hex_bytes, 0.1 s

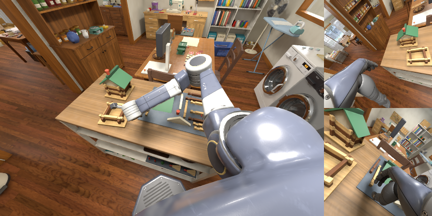R -122 536 391, -5 99 9, 18 -8 98, 23, tips 15 28 124, 24 66 125, 6 66 126, -10 40 66, -22 39 60. L -473 219 159, 0 100 0, 47 0 -88, 96, tips 15 12 123, 21 -106 124, 4 -106 125, -13 -107 122, -28 -104 102. Base. Head -28 51. Camera 645, 0 78 62, 100 0 0

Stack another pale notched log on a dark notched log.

6D484C7EC7F7811818C3C800800800800800800800800800800800800800800800800800800800800800000800800800800800800800800800800800800800800800800800800800800
